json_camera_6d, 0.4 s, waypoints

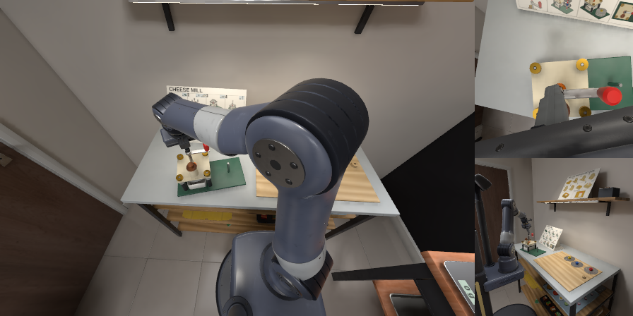R -197 -49 605, -15 30 94, 92 -31 24, 0. Base. Camera 679, 0 -62 -78
{"arm": {"position": [-0.197, -0.049, 0.605], "rotation": [-0.369, -0.901, 0.228, 0.917, -0.314, 0.245], "gripper": 0.000}, "base": [0.000, 0.000, 0.000]}

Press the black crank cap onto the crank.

{"arm": {"position": [-0.196, -0.051, 0.604], "rotation": [-0.369, -0.900, 0.231, 0.918, -0.314, 0.244], "gripper": 0.000}, "base": [0.000, 0.000, 0.000]}
